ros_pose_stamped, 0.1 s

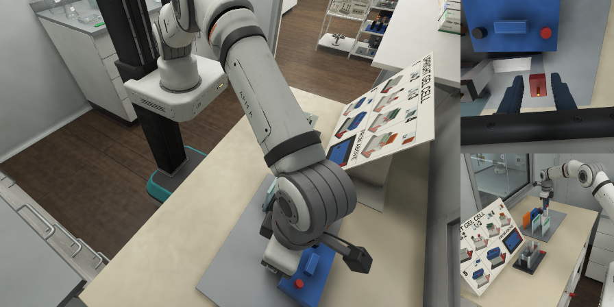R 637 -407 104, 0 -1 -100, 2 -100 1, 37. Base. Camera 619 -564 550, -33 56 -76, 86 51 0
pose: {position: {x: 0.6375, y: -0.4071, z: 0.1040}, orientation: {x: 1.000, y: 0.010, z: 0.000, w: 0.005}}
gripper: {position: 0.0370}
base: {forward: 0.0000, left: 0.0000, turn_left: 0.000}

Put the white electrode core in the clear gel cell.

pose: {position: {x: 0.6374, y: -0.4070, z: 0.1040}, orientation: {x: 1.000, y: 0.010, z: 0.004, w: 0.003}}
gripper: {position: 0.0089}
base: {forward: -0.0001, left: 0.0000, turn_left: 0.000}
